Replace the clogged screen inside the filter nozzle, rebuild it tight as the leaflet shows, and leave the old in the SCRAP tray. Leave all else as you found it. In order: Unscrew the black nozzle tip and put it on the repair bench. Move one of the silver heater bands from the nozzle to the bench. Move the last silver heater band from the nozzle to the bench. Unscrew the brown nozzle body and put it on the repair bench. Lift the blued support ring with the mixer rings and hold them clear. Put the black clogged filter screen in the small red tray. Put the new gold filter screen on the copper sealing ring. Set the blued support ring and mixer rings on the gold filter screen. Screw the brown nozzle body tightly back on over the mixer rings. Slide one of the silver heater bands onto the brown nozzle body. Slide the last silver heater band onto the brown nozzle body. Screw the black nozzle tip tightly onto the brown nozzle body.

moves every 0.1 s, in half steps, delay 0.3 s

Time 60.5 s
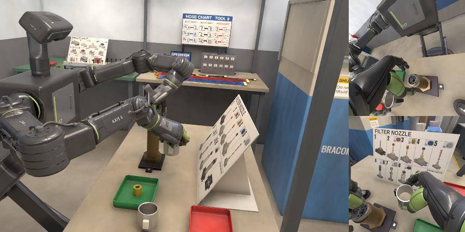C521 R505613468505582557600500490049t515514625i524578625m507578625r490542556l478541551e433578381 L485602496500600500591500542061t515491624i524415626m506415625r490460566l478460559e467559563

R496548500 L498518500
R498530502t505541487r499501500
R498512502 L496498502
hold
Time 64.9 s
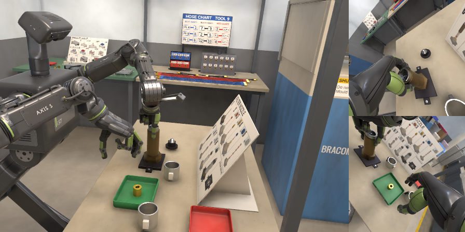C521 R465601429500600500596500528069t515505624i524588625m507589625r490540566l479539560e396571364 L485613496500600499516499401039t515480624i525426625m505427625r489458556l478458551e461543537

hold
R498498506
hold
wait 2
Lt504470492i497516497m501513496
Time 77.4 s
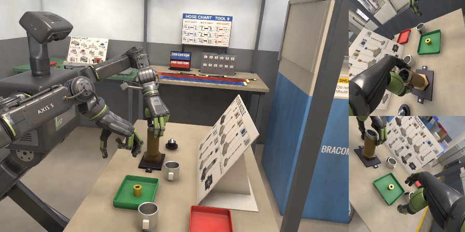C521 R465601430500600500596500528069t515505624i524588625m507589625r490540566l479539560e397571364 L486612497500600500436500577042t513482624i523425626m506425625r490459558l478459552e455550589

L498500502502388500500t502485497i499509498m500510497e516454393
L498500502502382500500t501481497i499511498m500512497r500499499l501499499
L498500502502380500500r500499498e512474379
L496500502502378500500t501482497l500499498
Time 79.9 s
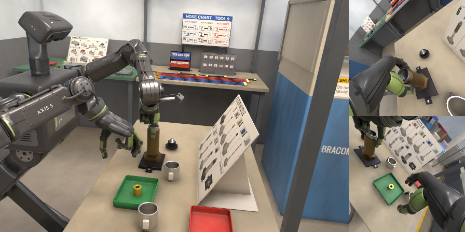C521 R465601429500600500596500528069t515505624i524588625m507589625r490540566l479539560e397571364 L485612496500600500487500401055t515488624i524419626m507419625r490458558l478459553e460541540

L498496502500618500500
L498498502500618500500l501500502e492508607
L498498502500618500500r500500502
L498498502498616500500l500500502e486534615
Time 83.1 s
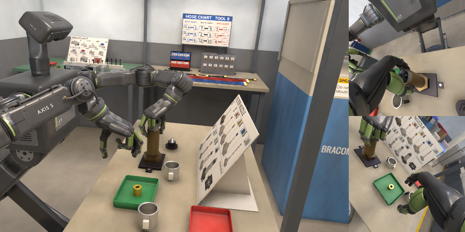C521 R465601430500600500596500528069t515505624i524588625m507589625r490540566l479539560e397571364 L485612496500600500589500545044t515484624i524426625m506425625r490460566l479461559e470573566

L494498502498382500500t504473493i499513497m500512497l500500498
L494498500498392500500t505477495i499511498m500510498r500500497l500500498e459456568
L494498500498404500500t505482497i500508499m500508499r500500497l500500498
L494498500498412500500t505488498i500505499m500505499l500499498
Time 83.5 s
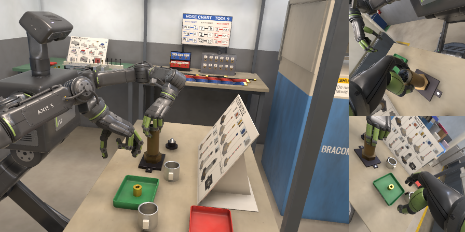C521 R465601430500600500596500528069t515505624i524588625m507589625r490540566l479539560e396571364 L486612496500600501542499591040t513482624i523427625m506427624r491460562l479460556e463570584

L494498500498416500500t505490499i500504500m500504499r499499497l500499498e473442515
L494500500500420500500t505492499i499503500m500503499l500499498
L494500500500422500500t505490499i499504500m500505499
L494500500500420500500t506487499i499507499m500507499r500498499l500499499e503472476
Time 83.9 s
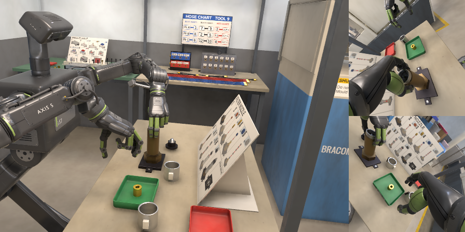C521 R465601430500600500596500528069t515505624i524588625m507589625r490540566l479539560e397571364 L486612496500600500474500596042t512483624i524426625m506426625r491460559l479460553e456558591

L496500502500418500500t504485498i499508499m500509498
L496500502500412500500
L496502502502400500500t503487498r500499499
L496502502502388500500t502489498i499508498m500508498
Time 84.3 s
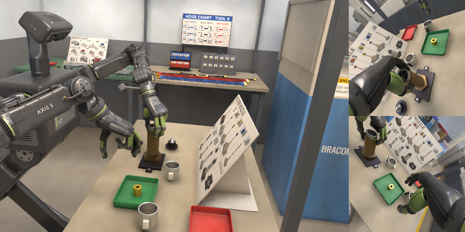C521 R465601430500600500596500528069t515505624i524588625m507589625r490540566l479539560e397571364 L485612496500600500425500566041t515481624i523426626m506424625r490458557l478459551e456551587

L496500502502382500500t501490498i499507498m500507498e518462383
L496500502502380500500t501491498m500508498
L496500502502380500500t501489498m500509498e510488387
L496500502500380500500t501485498i499509499m500510498
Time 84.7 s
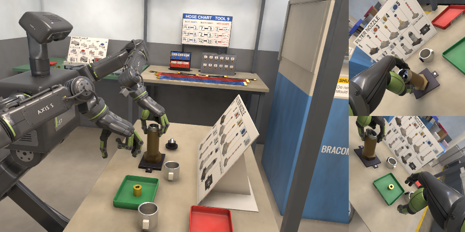C521 R465601430500600500596500528069t515505624i524588625m507589625r490540566l479539560e397571364 L485612496500600499400500497041t516481624i524425625m506424625r490457556l478458551e460543567

L494500502502380500500t502481496i499511498m499512497e499496406
L494500502502378502500e485484411
L496500502500378500500t501483496i499510498m500511497
L496498502500394500500t500484497m500509498
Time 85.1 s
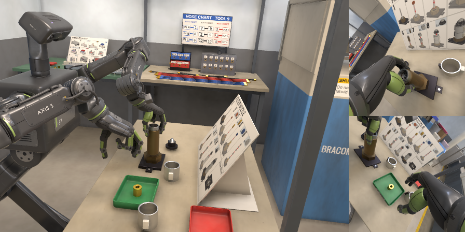C521 R465601430500600500596500528069t515505624i524588625m507589625r490540566l479539560e397571364 L486612496500600499438499421041t516481624i524426625m506425625r490457556l478458551e461541546

L496500502500438502500t500486498i499509499
Lt499486498i498508499
Lm500508498
Lt500487498i499506499m500507498
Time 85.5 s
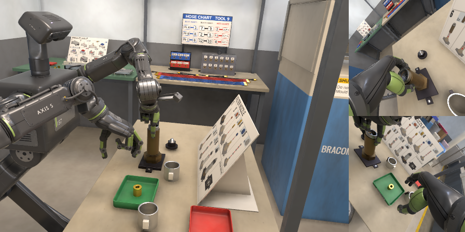C521 R465601430500600500596500528069t515505624i524588625m507589625r490540566l479539560e397571364 L486612496500600500513500401041t516481624i524426625m506425625r490457556l478458551e461543537

Lt500491499i499504499m500505499
Lt500498500i500501500m500501500
L496500500500502500500t500502500i500499500m500499500
Lt500504500i500497500m500497500
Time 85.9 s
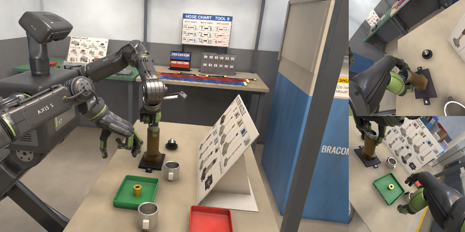C521 R465601430500600500596500528069t515505624i524588625m507589625r490540566l479539560e397571364 L486612496500600500517500401042t516482624i524426625m506426625r490457556l478458551e461543537

L496500500500518500500t500505500i500494500m500494500r500500501l500500501
L498498502500560500500t499504500i499494500m500494500r500502504
L498496502500600500500t499502500m500497500r500501504l501502505
L498496504500616500500i500499500r500502506l500501503e489470551
L498498504500620500500r500501505l501502505
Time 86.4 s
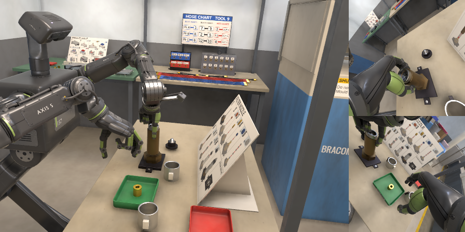C521 R465601429500600500596500528069t515505624i524588625m507589625r490540566l479539560e397571364 L485612496500600500506500400051t516487625i524421625m506421625r490457556l478458552e461542538

L498498502500618500500r500500504l500501504
L498498502500618500500r500500502e493494594
L498498502500620500500r500500502l500500502
L496498502498618500500e488522615
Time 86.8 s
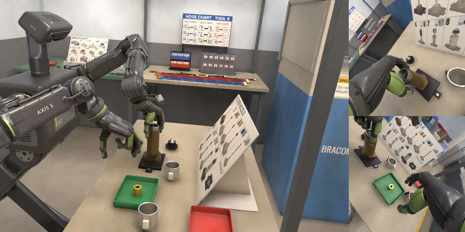C521 R465601430500600500596500528069t515505624i524588625m507589625r490540566l479539560e397571364 L485612496500600500429500430054t515488625i524419625m506419625r490460563l479460556e459538552

L496498502498616500500
L498498502500612500500e485544603
L500498502500600500500
L500498502498588500500
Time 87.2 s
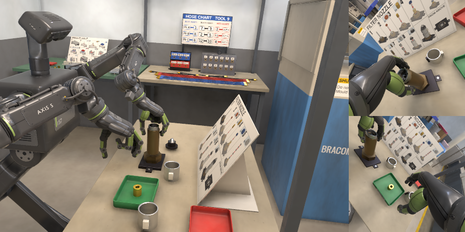C521 R465601430500600500596500528069t515505624i524588625m507589625r490540566l479539560e397571364 L485612496500600500401500510054t515488625i524419625m506419625r490460565l478461559e457542575

L500498502498580502500
L500498502498578502500
L500498502498578500500e513566521
L500498502498578500500e522576507
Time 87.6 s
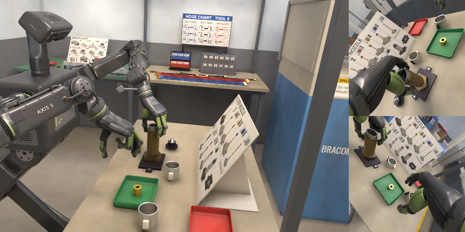C521 R465601430500600500596500528069t515505624i524588625m507589625r490540566l479539560e397571364 L485612496501600501432500573054t515488625i524419625m506419625r490460566l478461559e455551589

L500498502500582500500
L500498502500586500500
L498498500500594500500
L498498500500608498500
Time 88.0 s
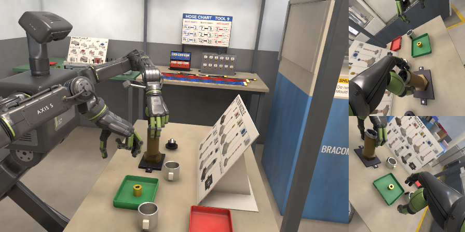C521 R465601430500600500596500528069t515505624i524588625m507589625r490540566l479539560e397571364 L485612496500600500483500599054t515488625i524419625m506419625r490460566l478461559e459565590

L498500500500618498500e541524408
L498500502500620500500
L498498502502598500500e527500404
L498498502502552500500
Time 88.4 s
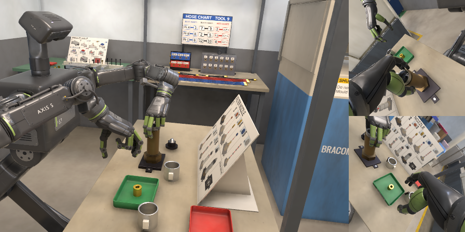C521 R465601430500600500596500528069t515505624i524588625m507589625r490540566l479539560e397571364 L485612496500600500553500585054t515488625i524419625m506419625r490460566l478461559e467573577

hold
hold
hold
hold
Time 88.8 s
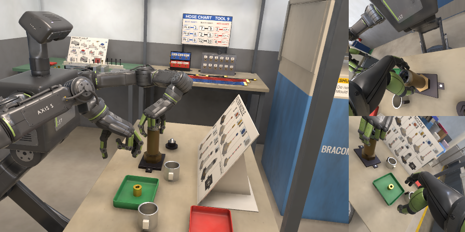C521 R465601429500600500596500528069t515505624i524588625m507589625r490540566l479539560e397571364 L485612496499600499590501543054t515488625i524419625m506419625r490460566l478461559e470573565

Lt500495500i500505500m500505500
L498498500
Lt500495500i500505500m500505500
L498498502500490498500t500499500i499500500m501500500
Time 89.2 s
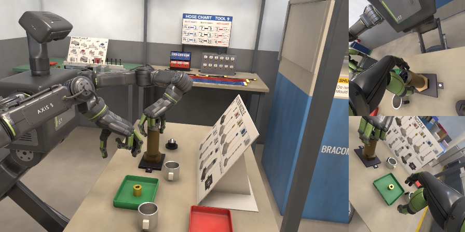C521 R465601430500600500596500528069t515505624i524588625m507589625r490540566l479539560e397571364 L485612496499600500590501543054t515488625i524419625m506419625r490460566l478461559e470573565

L498498502500450498500t500489498i499504499m500503499r500500499l501500499
L496498502500406500500t502475495i499511498m500510497r500500497l501500497e475492587
L496498504498384500500t504462488i498518496m499517494
L494496502498382500500t506466490i498515497m500513496r500500497
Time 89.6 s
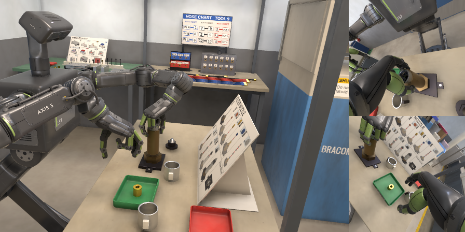C521 R465601430500600500596500528069t515505624i524588625m507589625r490540566l479539560e397571364 L485612496500600500587499550047t515485625i524424625m506424625r490460566l478461559e469573569

L492496500498392500500t507468491i498516497m500514496r500500497l500500498e460458570
L492496500498404500500t507472493i499515497m500512497l500500498e461442552
L492498500498412500500t508479496i499511498m500509498r500500497l501499498e466438532
L492498500498418500500t508484498i499508499m500507499r500500497l501499498
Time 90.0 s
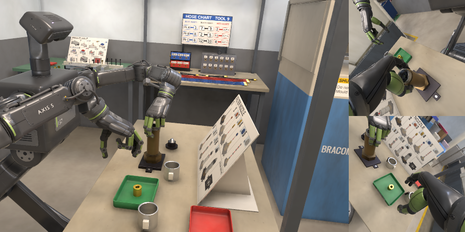C521 R465601430500600500596500528069t515505624i524588625m507589625r490540566l479539560e396571364 L486612496500600501523499597040t511481624i523426625m506427624r490460562l479461556e461567587

L492498500498420500500t508489498i499505499m500504499l500499498
L492498500498420500500t508493499i500504499m500503499r500499498l500500498
L492500498500420500500t507495500i500503500m500502500l500499499e494442466
L494500498500418500500t506493499i499506499m500504499r499498499e500442452
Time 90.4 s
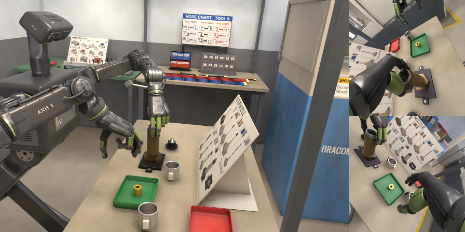C521 R465601430500600500596500528069t515505624i524588625m507589625r490540566l479539560e396571364 L486612497500600501461500592041t511482624i523426625m506426625r491460559l479460553e455555591

L494500498500412500500t505487498i499508499m500508498l500499500
L496500502500400500500t503482497i499510498m500511497e512452415
L498500502500388500500t502483497i499510498m500512497r500499499l500500499
L498500504502382500500e514462381
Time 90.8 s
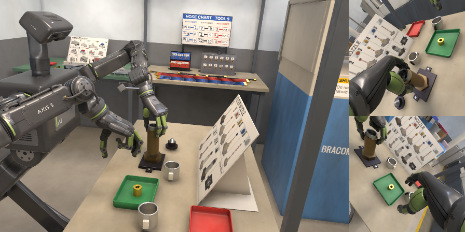C521 R465601430500600500596500528069t515505624i524588625m507589625r490540566l479539560e397571364 L485612496500600500416500554042t516481624i524426625m506424625r490458557l479459552e455544582

L496500504502380500500t501485497m499511497
L496500504502378500500t500486497i499509498e506488386
L496500504502378500500t499487498m500510498l500499500
L494498502502378500500i499508499
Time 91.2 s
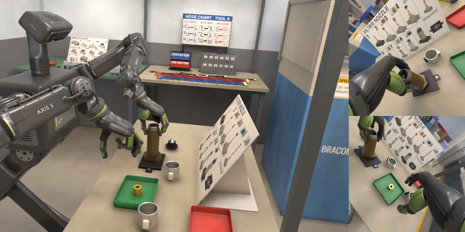C521 R465601430500600500596500528069t515505624i524588625m507589625r490540566l479539560e397571364 L486611496500600499403500476041t517481624i524426625m507425625r490457556l478459551e458537560

L494500502500380502500e508522425
L494500502500380502500
L494498500500394500500t499488498i499507499m499509498
L494500500500438500500t498489498m499507498
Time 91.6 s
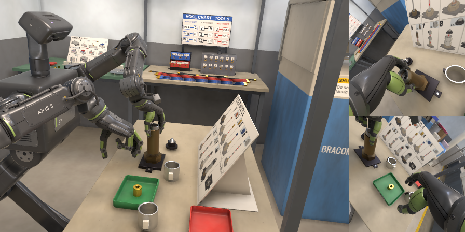C521 R465601430500600500596500528069t515505624i524588625m507589625r490540566l479539560e397571364 L486611496500600500457500410041t517481624i524426625m507425625r490457556l478458551e459539541

Lt498490498i499506499
L492500500500496502500
hold
Lt498488498m500508498
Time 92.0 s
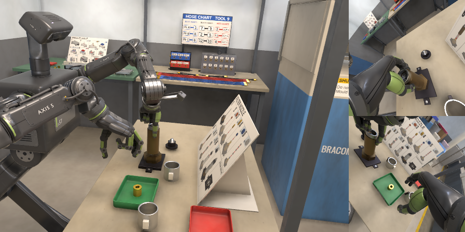C521 R466601430500600500596500528069t515505624i524588625m507589625r490540566l479539560e397571364 L486611496501600500516500401041t516482624i524426625m506425625r490457556l478458551e461543537

Lt499492499i499504499m500505499
L494498498500502500500t500498500i500501500m500501500
Lt500502500i500498500m500498500
L494500500t500504500i500497500m500497500
L494500500500516502500t499506500i500494500m500495500r500500501l500500501
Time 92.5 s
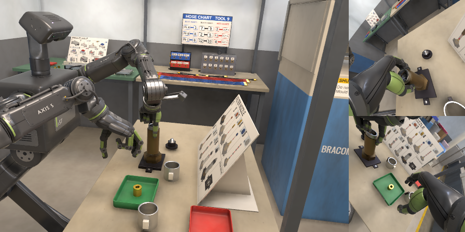C521 R465601430500600500596500528069t515505624i524588625m507589625r490540566l479539560e397571364 L486611496500600500517500401042t517482624i524426625m507425625r490457556l478458551e461543536

L498500502500560500500t499504500i499495500r500501502l501502503
L498498504498600500500t499502500m500498500r500502506l501503504
L498496504500616500500r500501504l500501504
L498496504500620500500t499500500i500501500l500500503
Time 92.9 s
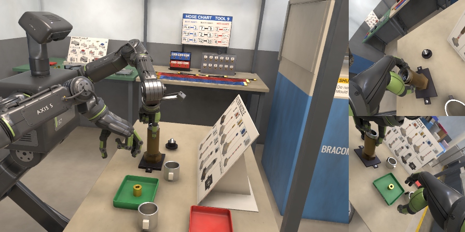C521 R465601429500600500596500528069t515505624i524588625m507589625r490540566l479539560e397571364 L485612496500600500506500400051t516486624i524421626m507420625r490457557l478458552e460542538

L498498502500620500500i500501500r500500502l500500503e492484579
L498498502500618500500
L498498502500618500500r500500502
L496500502500618500500r500500502l500500501e490524615
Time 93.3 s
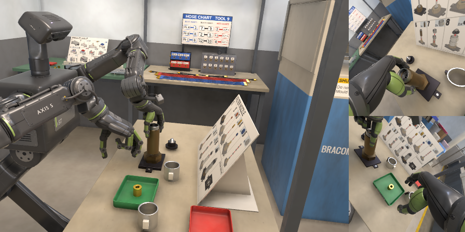C521 R465601430500600500596500528069t515505624i524588625m507589625r490540566l479539560e397571364 L485612496500600500428500430054t515487624i524419626m507419625r490459561l478460556e459537552

L496498502500616500500r500500502
L498498502498612500500l501500501e483542603
L500498502498600500500r500501501
L500498502498586500500r500501501
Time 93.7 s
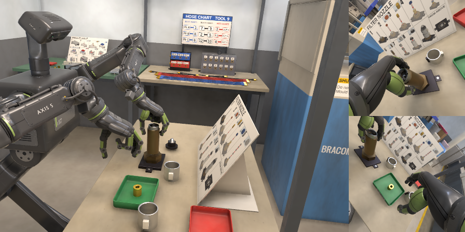C521 R465601430500600500596500528069t515505624i524588625m507589625r490540566l479539560e397571364 L485612496500600501401500510053t515487624i524419626m507419625r490459564l478460558e457542575

L500498502498580502500l500501501
L500498502498578502500
L500498502498578500500e515568519
L500498502500578498500e524580505
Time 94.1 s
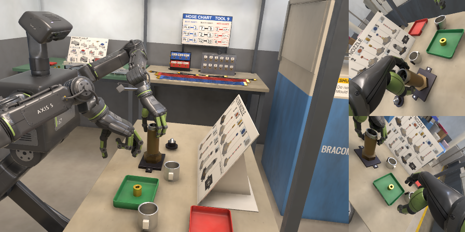C521 R465601430500600500596500528069t515505624i524588625m507589625r490540566l479539560e397571364 L485612496500600500432500573053t515487624i524419626m507419625r490460566l479460559e455551589

L500500504500582500500
L500498502500588500500
L498498500500596500500
L498498500500606498500e538528430
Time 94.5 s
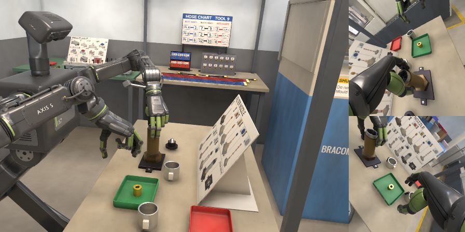C521 R465601430500600500596500528069t515505624i524588625m507589625r490540566l479539560e397571364 L485612496500600500482500598053t515487624i524419626m507419625r490460566l479461560e459565590

L498498500500616498500
L498498500500620500500
L498500500502598500500e525502407
L498498502502552500500
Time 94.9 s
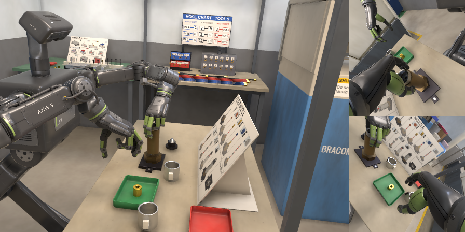C521 R465601430500600500596500528069t515505624i524588625m507589625r490540566l479539560e397571364 L485611496500600500553500585053t515487624i524419626m507419625r490460566l479461560e467572577

L498496504502516498500
hold
hold
hold
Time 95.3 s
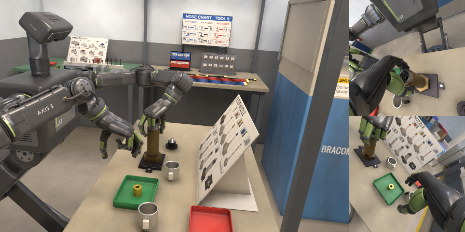C521 R465601429500600500596500528069t515505624i524588625m507589625r490540566l479539560e397571364 L485611496499600500590501543053t515488624i524419626m507419625r490460566l479461560e470573565

Lt500495500i500505500m500505500
L498500502500498500500t500488500i500512500m500512500
Lt500488500i500512500m500512500
Lt500497500i500500499m500500499
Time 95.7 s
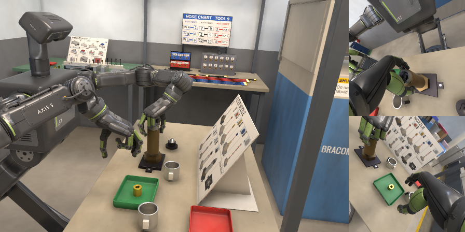C521 R465601430500600500596500528069t515505624i524588625m507589625r490540566l479539560e397571364 L485611496500600500590500543053t515487624i524420626m507419625r490460566l479461560e470573565

L498498502500498500500t502482496i499505498m499504497r500500498l500499498
L498498502500490500500t503466490i498512496m499511494r500500497l501500497
L496498502500450500500t504459486i498518495m499516494l501500497
L494498500500406500500t505462487r500500497l501499497e476496585
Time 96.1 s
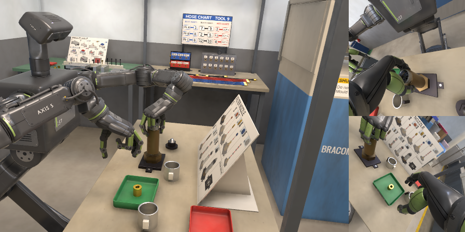C521 R465601430500600500596500528069t515505624i524588625m507589625r490540566l479539560e397571364 L485611496500600500590500544044t515485625i524426625m507426625r490460566l479461560e470573565

L494498500498384500500t505459486i498521495m499519495r500500497l501500497
L494498500498382500500m500519494l500500498e459474592
L494498500498394500500t506459485r500500497l500500498e458456572
L494498500498404500500t507459485l500500498
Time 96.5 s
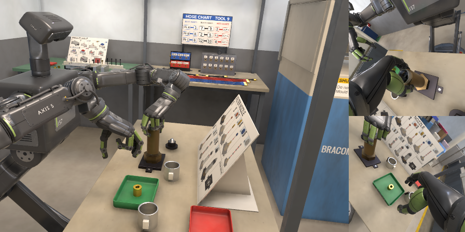C521 R465601430500600500596500528069t515505624i524588625m507589625r490540566l479539560e397571364 L486612496500600501561499579040t513482624i523427625m506427624r490460562l479460556e466572579

L494498500498410500500e466444536
L494498500498416500500t509459485r500499498l500499498
L494500500498420500500
L494500500498418500500
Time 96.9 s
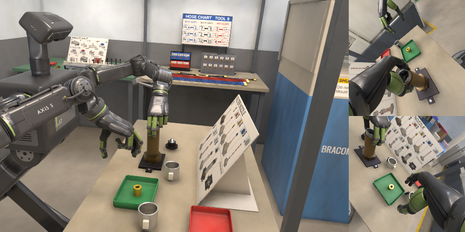C521 R465601430500600500596500528069t515505624i524588625m507589625r490540566l479539560e397571364 L486611496500600501490499599040t511482624i524428625m507427625r490460559l479461553e458561591

L492500500500418500500t510459485r499499499l500499499e492438466
L494500500500418500500e497438452
L494500500500412500500
L492500498500398500500t509460485r500498499
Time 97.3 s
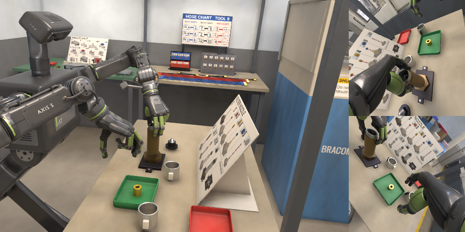C521 R465601430500600500596500528069t515505624i524588625m507589625r490540566l479539560e397571364 L486611496500600500435500576040t512481624i524427625m507426625r491459557l479459552e455550588

L494502498500388500500e514454391
L494500498500384500500
L496500498500380500500e510474377
L496500498500378500500
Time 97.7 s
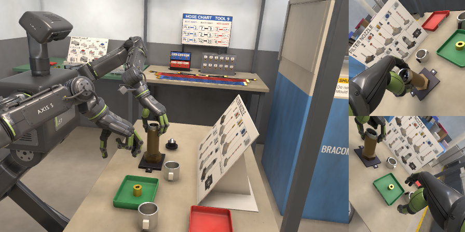C521 R465601430500600500596500528069t515505624i524588625m507589625r490540566l479539560e397571364 L486611497500600500402500517040t514481624i524426625m507426625r490458556l478459551e457539572

L496500498500378500500
L498500498500380502500i497523494l500499500e507514409
L498500498500380502500
L498500498500380500500e507526438
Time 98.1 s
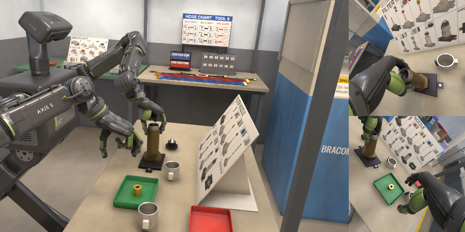C521 R465601430500600500596500528069t515505624i524588625m507589625r490540566l479539560e397571364 L485611497500600499424500436040t516481624i524426625m507426625r490457556l478459551e459537549

L498498500500398500500
L498494500500444500500
L500488502500482500500
L498482502
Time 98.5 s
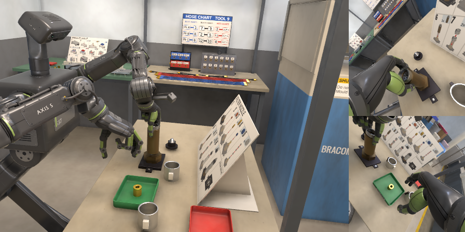C521 R465601430500600500596500528069t515505624i524588625m507589625r490540566l479539560e397571364 L485611496500600500499500400040t517481624i523426626m507427625r490457556l478458551e460541537

L498480502t502461485i498523493
hold
L498488502
L498486502t501460485
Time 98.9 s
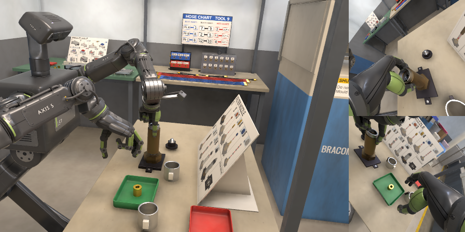C521 R465601430500600500596500528069t515505624i524588625m507589625r490540566l479539560e397571364 L485610496500600501514501401040t519481624i523426626m507427625r490457556l478458551e460541536

hold
L498482502
L498468502
L496448502t501460486
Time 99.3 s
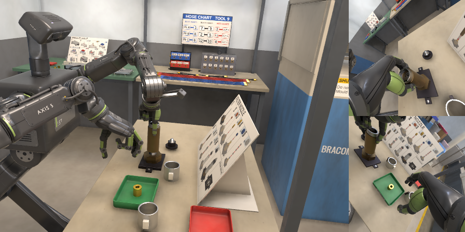C521 R465601430500600500596500528069t515505624i524588625m507589625r490540566l479539560e397571364 L485608496500600500514501401040t518481624i524426625m507427625r490457556l478458551e460541536

L496432502
L496422502e476464495
L498418502e461450486
L498418502e449442477
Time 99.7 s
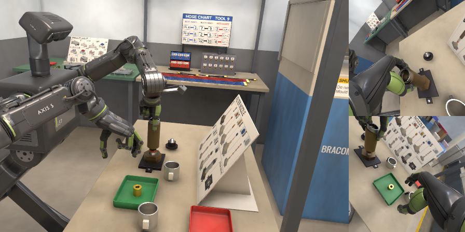C521 R465601430500600500596500528069t515505624i524588625m507589625r490540566l479539560e397571364 L485602496500600500515500401040t517481624i524426625m507427625r490457556l478458551e458538537

L496418504e440444471
L496422506500508498500e445452479
L495438514500524500500
L493460524500542500500
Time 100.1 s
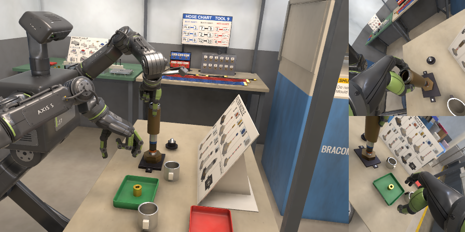C521 R465601430500600500596500528069t515505624i524588625m507589625r490540566l479539560e397571364 L485585496500600500514500401040t515481624i524426625m507427625r490457556l478458551e448526533

L492490534500560500500
L490510539500574500500
L488518541500580500500
L488518541500582498500
